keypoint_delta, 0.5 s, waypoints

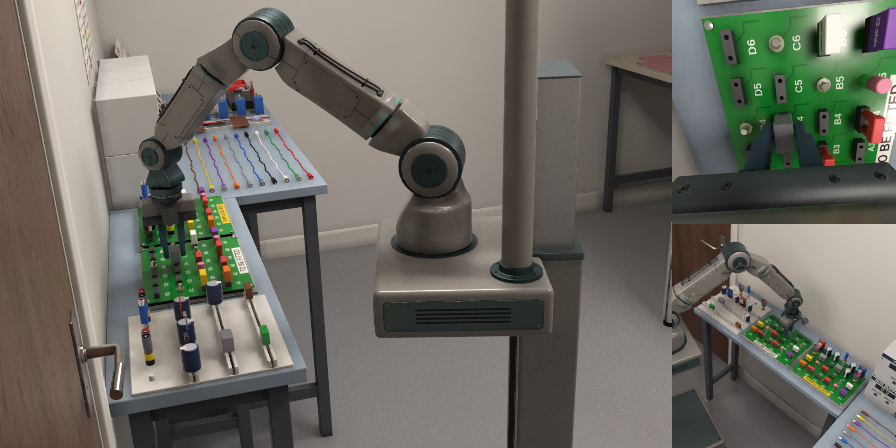R -390 676 1623, 0 100 0, 97 0 25, 24. Base. Camera 725, -2 36 93, 100 6 0

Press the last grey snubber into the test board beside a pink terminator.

R500483500494501498509500501 B500500499
